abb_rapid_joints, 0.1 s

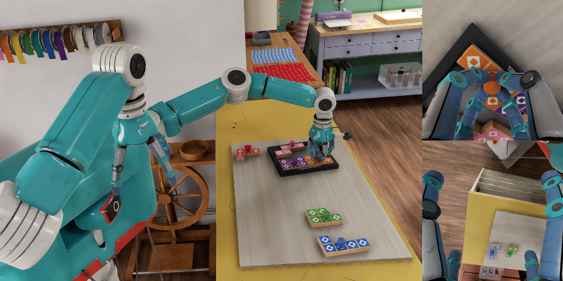R joints 122 22 -48 83 -61 115 -169, 288 31 375, 0 0 -100, 0 100 0, 126, tips 0 -73 123, 72 0 123, 0 72 123, -72 0 123. L joints 81 87 -104 53 -60 75 -73, 430 692 54, 0 -1 -100, 65 -76 1, 13, tips 0 13 122, 13 0 123, 0 -14 122, -13 0 123. Torso joints 395. Base. Camera 752 -352 770, -52 69 -51, 82 56 -9
T_ROB_R: MoveAbsJ [121.6,21.8,-48.1,82.6,-61.1,115.2,-169.1], vmax, fine, tool0;
T_ROB_R: g_MoveTo 126.1;
T_ROB_R: Set_thumb [0.0,-72.6,123.2];
T_ROB_R: Set_index [72.4,0.0,123.3];
T_ROB_R: Set_middle [0.0,72.4,123.3];
T_ROB_R: Set_ring [-72.4,0.0,123.3];
T_ROB_L: MoveAbsJ [81.5,87.5,-104.2,53.2,-60.5,74.5,-73.4], vmax, fine, tool0;
T_ROB_L: g_MoveTo 12.8;
T_ROB_L: Set_thumb [0.0,12.7,122.4];
T_ROB_L: Set_index [13.4,0.0,122.8];
T_ROB_L: Set_middle [0.0,-13.5,122.2];
T_ROB_L: Set_ring [-12.7,0.0,122.6];
Set_torso [395.0];
Set_base [0.0,0.0,0.0];

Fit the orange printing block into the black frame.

T_ROB_R: MoveAbsJ [121.6,21.8,-48.1,82.5,-61.1,115.2,-169.2], vmax, fine, tool0;
T_ROB_L: MoveAbsJ [81.4,87.5,-104.2,53.2,-60.5,74.5,-73.4], vmax, fine, tool0;
T_ROB_L: g_MoveTo 15.0;
T_ROB_L: Set_thumb [0.0,14.5,122.5];
T_ROB_L: Set_index [15.2,0.0,123.0];
T_ROB_L: Set_middle [0.0,-15.3,122.3];
T_ROB_L: Set_ring [-14.4,0.0,122.7];
